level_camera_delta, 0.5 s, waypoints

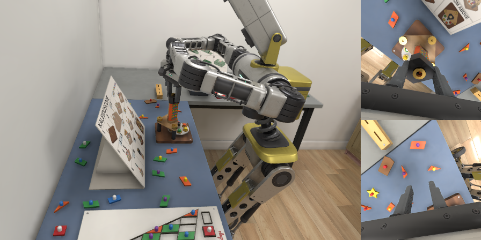R -6 523 1304, 0 100 0, 97 0 -23, 34. L 10 481 1050, -1 100 0, -61 -1 80, 48. Base. Camera 675, 4 49 87, 100 -9 0

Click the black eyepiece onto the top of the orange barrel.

R499502500500500500500 L500502500500499499490 B500500500
